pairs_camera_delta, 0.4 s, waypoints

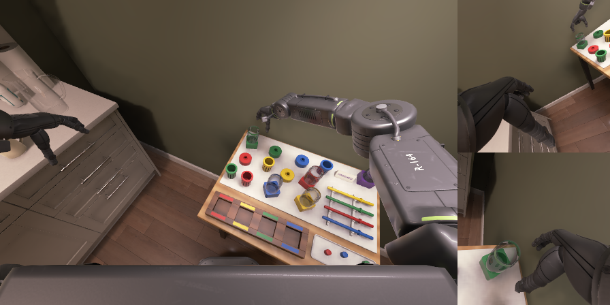R 155 -130 792, -1 57 82, -34 -77 54, 71, tips 13 -2 105, 20 81 106, 5 81 105, -8 34 55, -18 33 50. L -390 -19 430, 0 57 82, -26 79 -55, 81, tips 13 10 103, 18 -89 104, 3 -90 105, -11 -90 102, -24 -88 86. Base. Head 0 55. Camera 1561, 0 -57 -82

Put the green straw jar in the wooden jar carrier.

R: position x=-39 y=+9 z=-6 rotation rx=-0.1 ry=-4.6 rz=-6.8 grip=+1 thumb thumb_x=+0 thumb_y=+0 thumb_z=+0 index index_x=+0 index_y=+0 index_z=+0 middle middle_x=+0 middle_y=+0 middle_z=+0 ring ring_x=+0 ring_y=+0 ring_z=+0 little little_x=+0 little_y=+0 little_z=+0 | L: position x=+0 y=+0 z=+0 rotation rx=+0.0 ry=-0.1 rz=-0.1 | base forward=+0 left=+0 turn_left=+0.0 | head pan=+0.3 tilt=-0.1
